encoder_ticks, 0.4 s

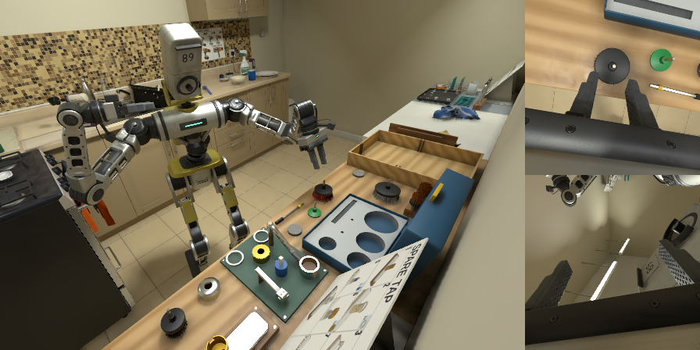R joints 54 45 8 122 -46 77 -20, 279 -158 401, -2 100 -7, -98 -3 -21, 110. L joints 59 41 -23 94 44 -115 33, 534 351 141, 37 12 -92, 27 -96 -2, 35. Torso joints 354. Base. Camera 1149 -191 622, -75 37 -55, 47 88 -6
2660,2562,2140,3431,1521,2928,1818,110,2720,2514,1783,3117,2550,734,2421,35,354,0,0,2048

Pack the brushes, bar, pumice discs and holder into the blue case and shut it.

2658,2562,2140,3432,1521,2929,1817,110,2740,2522,1752,3088,2584,737,2456,35,354,0,0,2048
